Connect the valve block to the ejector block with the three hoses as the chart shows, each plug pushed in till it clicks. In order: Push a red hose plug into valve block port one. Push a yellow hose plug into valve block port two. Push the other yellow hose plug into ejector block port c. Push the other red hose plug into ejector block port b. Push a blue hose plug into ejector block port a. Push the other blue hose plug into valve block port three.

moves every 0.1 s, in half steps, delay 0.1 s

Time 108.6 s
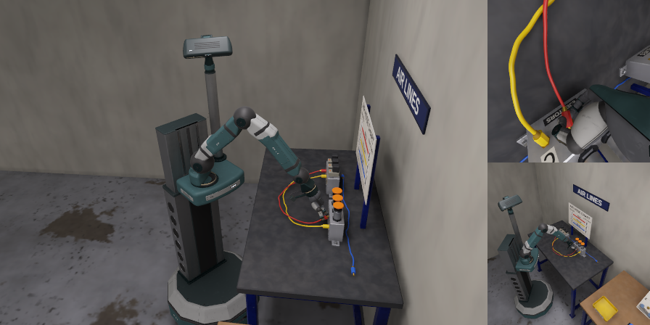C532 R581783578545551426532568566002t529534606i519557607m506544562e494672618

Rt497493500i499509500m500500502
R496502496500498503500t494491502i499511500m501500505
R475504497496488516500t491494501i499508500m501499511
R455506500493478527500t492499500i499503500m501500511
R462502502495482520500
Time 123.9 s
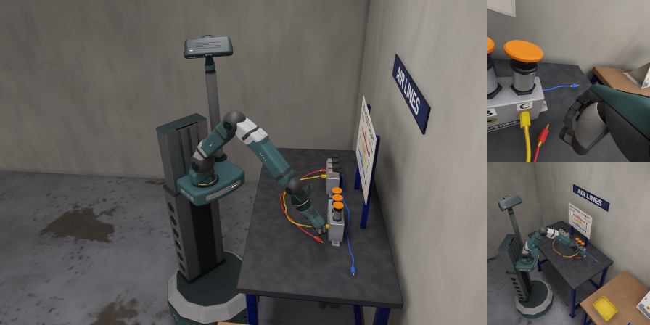C532 R568777551517596524550513414000t518539606i519551607m507543568e483669605

R528546511516520496500
R520542520
R514536525501500499500
R507528524
R503518517499498499500
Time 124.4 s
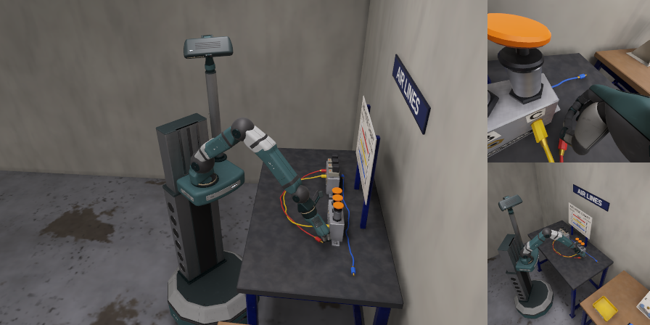C532 R574788555523592531540520410000t518539606i519551607m507543568e491677602

R501508507
R501502501500498500500
hold
R500500500500500500500
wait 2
R501506501
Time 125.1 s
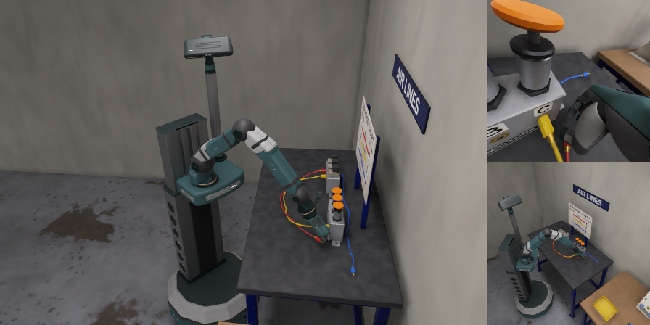C532 R574789557523592531541520411000t518539606i519551607m507543568e493678602

R503514503
R504522501
R506528503
R506526503500498500500
R501520501
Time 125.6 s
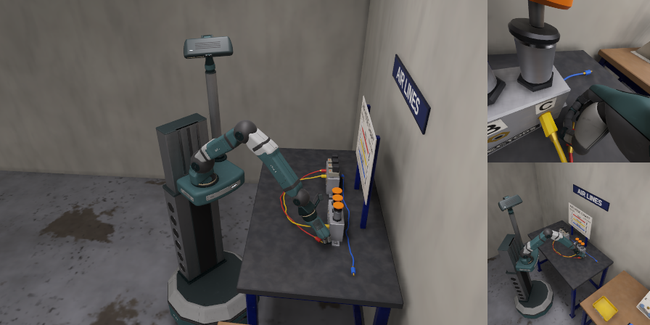C532 R575793557523592531541520411000t518539606i519551607m507543568e494680601

R494512500500502500500t500501499
R486506497
R482502496500504497500
R476500496500506497500
R469500492501508499500
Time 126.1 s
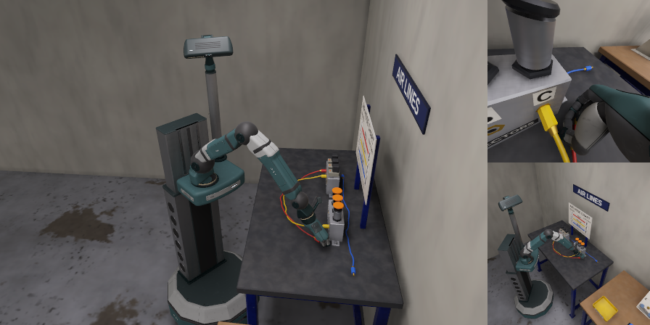C532 R574797557523592531540520411000t518539606i519551607m507543568e495681600

R465498488501512496500
R460500483501514493500
R456502482501516493500
R453500482503518494500
R449500483504520493500
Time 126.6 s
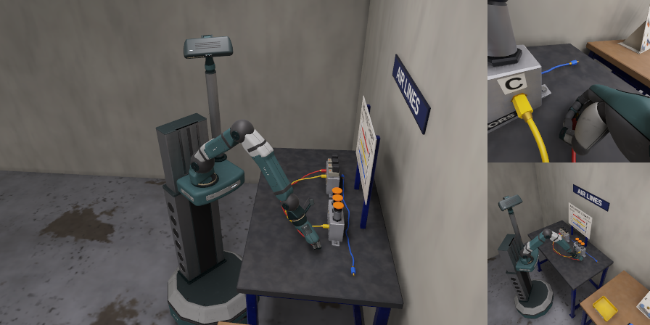C532 R564797554531590529531519407000t518539606i519551607m507543568e490678599

R446500483503520491500
R448500485503518491500t501505498i501496498
R449502486501518493500t502511494i502490494
R452500489501518493500t502513494i502489493m500501498
R456496490501516493500m500500497
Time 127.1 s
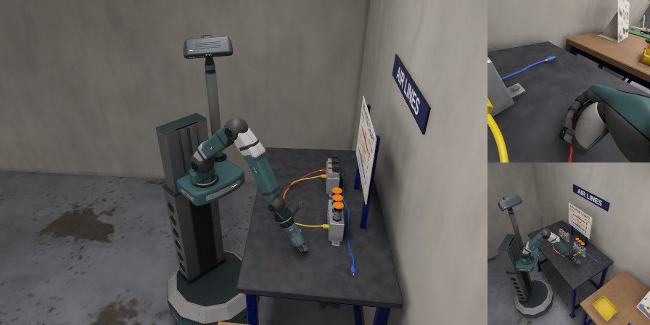C532 R553796550541587525517520403000t518539605i520551607m507543568e484674598

R463488492500514494500t502515491i503488491m500500497
R477468495t502517489i503486489m500500497
R491452497500502500500t503519487i504484487m500501498
R500464497t503521485i504482485
R501486499t504523483i505480483m500501499
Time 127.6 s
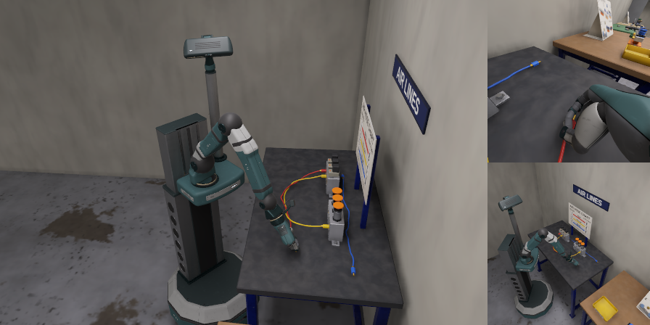C532 R545790548548585521507520402000t518541606i519550607m507544564e478669600

hold
Rt503519486i504483486m500501497
Rt502515489i503487490
Rt501510492i502491493
Rt501506495i502495496m500501498
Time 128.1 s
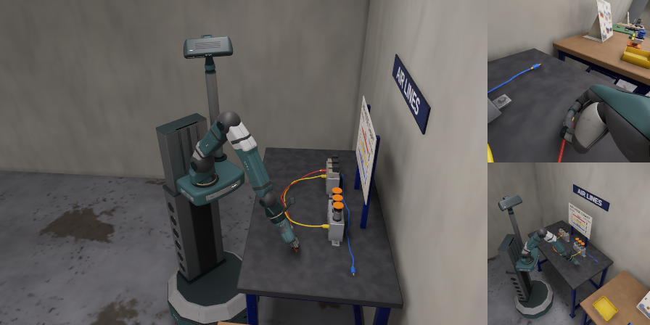C532 R545788548548585521507520402000t518541606i519550607m507546561e478668601

R500496500499496501500t500503497i501498498m500501498
R499484501489484506500t500498499i500503500m500499501
R497470503479468513500t499488502i496513502m500498508
R496466504470454519500t499483501i497521502m500496511
R497468506465446524500t499484501i498519501m500499509
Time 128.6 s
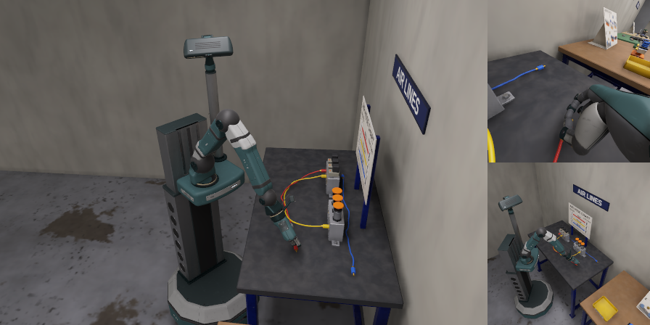C532 R544787548544588520514515402000t517540605i521552607m507546560e476666602

R496472507463444526500i498511500m500500506
R494474509462446524500i498503499m500501505
R493478510461446526500t501499500
R496482510461446526500t500501500i499499500
R496492510461446526500t500501500i500499500
